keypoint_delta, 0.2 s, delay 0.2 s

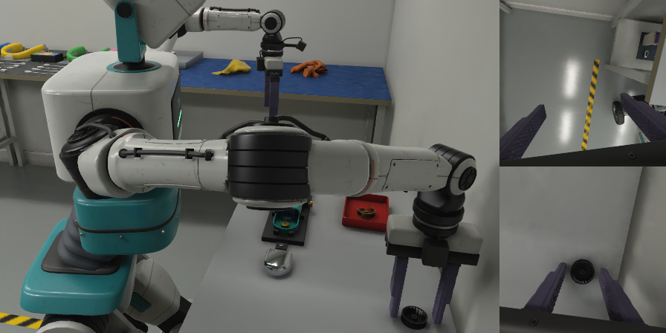R 279 531 576, 0 100 0, 98 0 -20, 57. L 68 432 1330, 0 100 0, 7 0 -100, 128. Base. Camera 1373, 0 43 90, 100 -1 0

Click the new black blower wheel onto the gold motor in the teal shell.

R500502500528501494471501505 L500500500 B500500500
